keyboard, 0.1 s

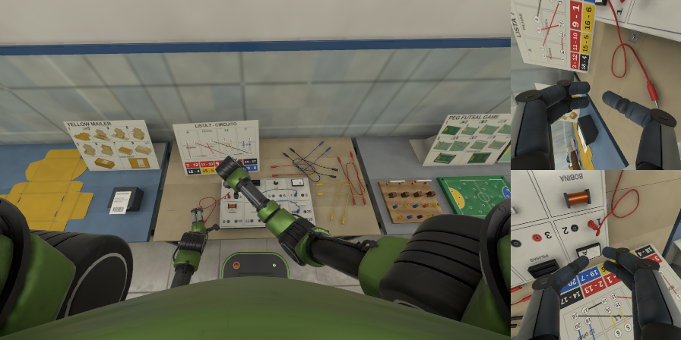R -105 862 375, -33 93 17, -94 -34 2, 19, tips 0 -19 145, 12 18 146, -12 18 147. L -253 884 247, -21 48 85, 11 88 -47, 16, tips 0 17 130, 12 -16 131, -12 -16 131. Base. Head 0 62. Camera 1004, 0 88 47, 100 0 0

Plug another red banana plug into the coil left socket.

L> f2 s1 k2 e6 j4
